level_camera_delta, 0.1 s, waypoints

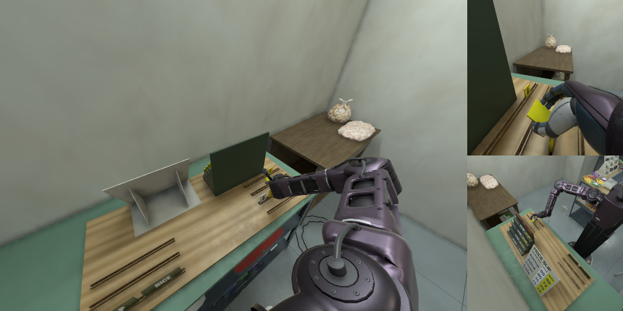R 181 579 521, -34 78 52, 84 0 55, 32, tips 13 16 105, 19 61 105, 5 61 105, -9 35 47, -18 35 43. Base. Camera 686, 0 63 78, 100 0 0

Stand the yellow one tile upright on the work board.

R515498498505500504486t501512498i500495499m501495498r501499501l501499501 B500500500
